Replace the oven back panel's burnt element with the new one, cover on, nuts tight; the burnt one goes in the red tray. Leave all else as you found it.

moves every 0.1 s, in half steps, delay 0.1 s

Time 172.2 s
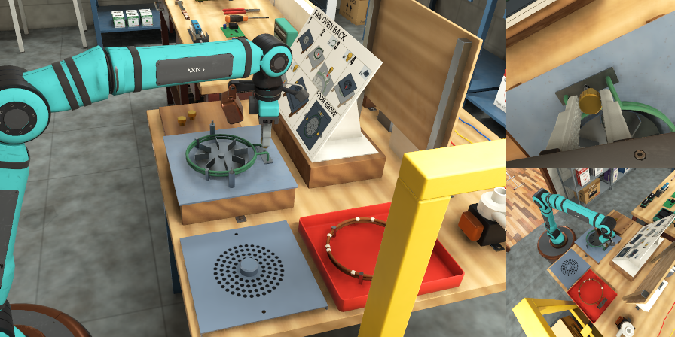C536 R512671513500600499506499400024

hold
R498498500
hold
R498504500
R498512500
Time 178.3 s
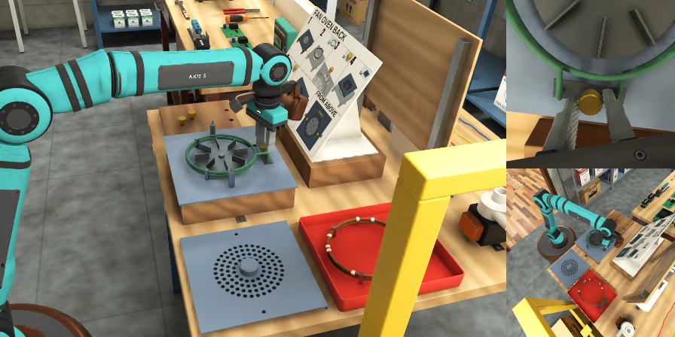C536 R512677514500600500432500573029

R497498500502348499500
R498498501500348500500
R498498499500348500500
R498498500500348500500
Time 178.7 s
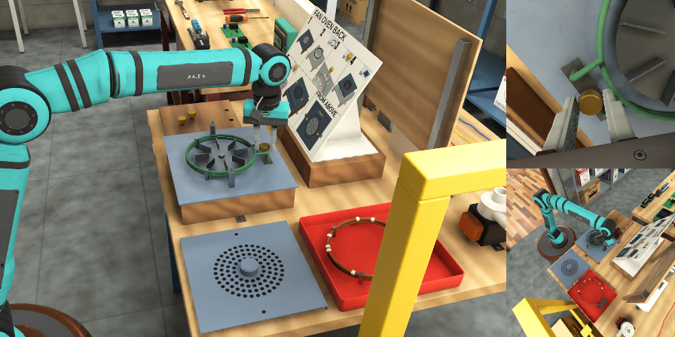C536 R512677514500600500400500498029

R498498500500348500500
R498498499500348500500
R497498501500354500500
R497498500500394500500
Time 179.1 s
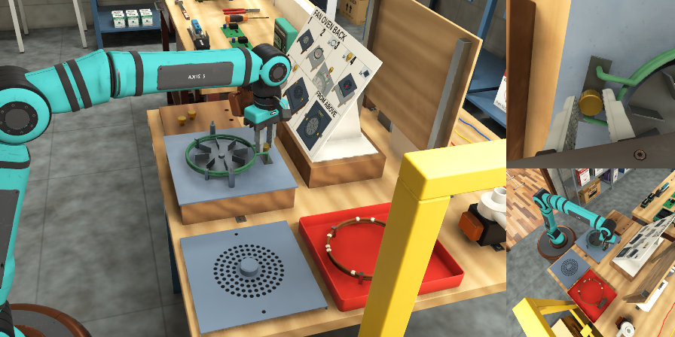C536 R512677514500600500434500425029

R497496500500438500500
hold
R497496499500494500472
hold
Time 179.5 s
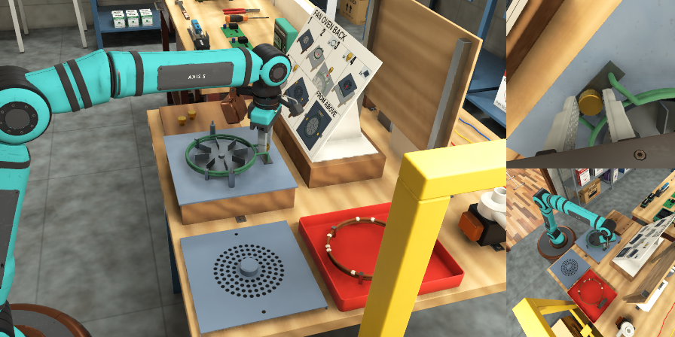C536 R512677513500600500466500406027

hold
hold
R498498501500508500500
R498498501500546500500
R497498499500592500500
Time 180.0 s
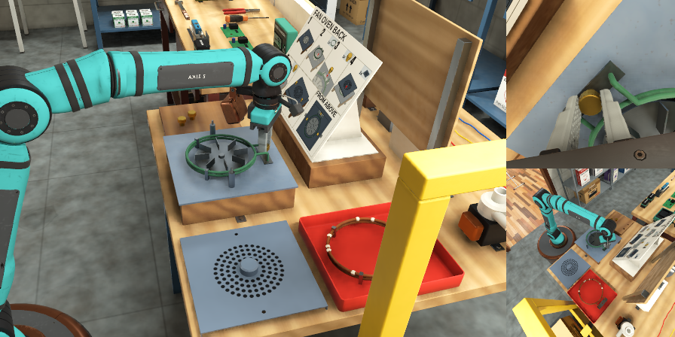C536 R512677513500600500465500406023

R497498499500628500500
R497498499500644500500
R497498500500650500500
R497498500500652500500
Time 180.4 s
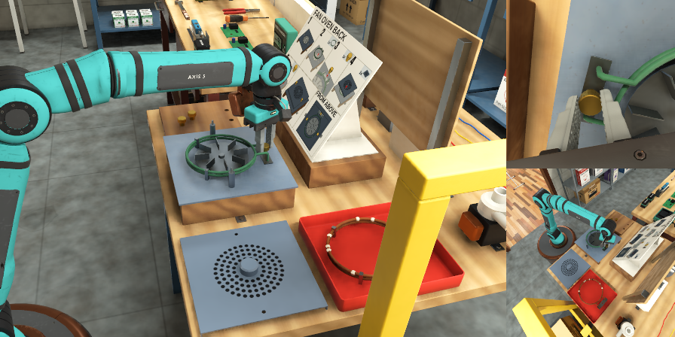C536 R512677513500600500420500440023

R497498501500652500500
R498498500500652500500
R496498500500652502500
R498498500500652502500
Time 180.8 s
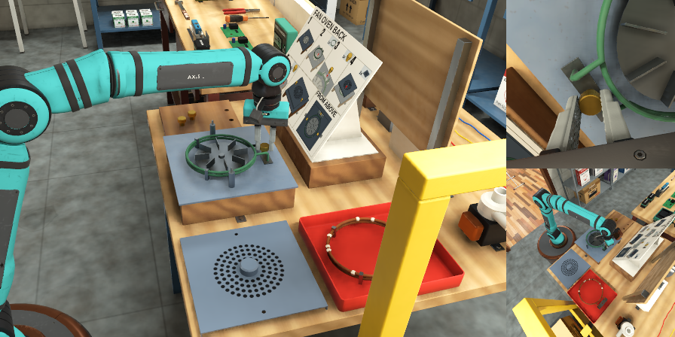C536 R512677513500600500402500519023

R497498499500652500500
R497496500500652500500
R497496500500654500500
R497496501500654500500
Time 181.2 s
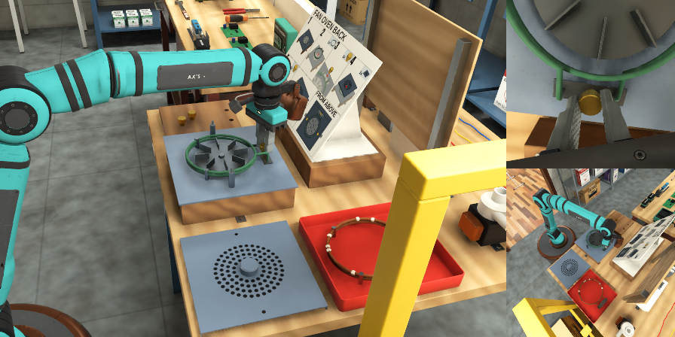C536 R512677513500600500448500585023

R497496501500652500500
R498496500500652500500
R498496500500652500500
R498496501500652500500
